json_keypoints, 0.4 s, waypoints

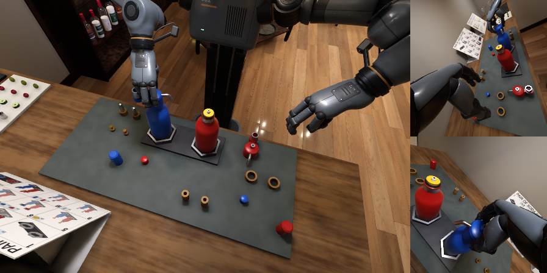R 509 -119 235, -1 1 -100, 96 28 0, 45, tips 15 15 123, 26 75 124, 6 77 125, -13 42 56. L 538 318 309, 1 0 -100, -51 86 0, 68, tips 16 -4 123, 27 -89 124, 6 -89 125, -13 -41 66. Base. Camera 910 147 704, -54 -13 -83, -28 96 4
{"right": {"points": [509.6, -119.8, 354.7, 477.8, -128.0, 234.9, 539.9, -109.7, 234.6], "thumb": [14.9, 14.8, 123.3], "index": [26.1, 75.4, 124.4], "middle": [5.6, 76.6, 124.5], "ring": [-13.5, 42.1, 56.4]}, "left": {"points": [537.3, 318.4, 429.4, 515.4, 356.3, 309.2, 560.5, 280.4, 309.5], "thumb": [16.4, -4.1, 123.4], "index": [27.4, -88.7, 124.4], "middle": [5.6, -89.2, 124.8], "ring": [-13.2, -40.7, 66.3]}, "base": [0.0, 0.0, 0.000]}

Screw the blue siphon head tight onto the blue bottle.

{"right": {"points": [511.7, -119.5, 352.2, 489.8, -106.6, 232.3, 532.9, -131.4, 232.1], "thumb": [20.7, 45.7, 116.3], "index": [25.2, 60.4, 121.3], "middle": [5.6, 60.9, 120.3], "ring": [-13.4, 42.2, 56.3]}, "left": {"points": [538.4, 318.5, 428.7, 516.1, 356.9, 308.6, 561.8, 280.0, 308.9], "thumb": [16.4, -4.4, 123.4], "index": [27.5, -88.8, 124.4], "middle": [5.6, -89.4, 124.8], "ring": [-13.3, -40.6, 66.4]}}
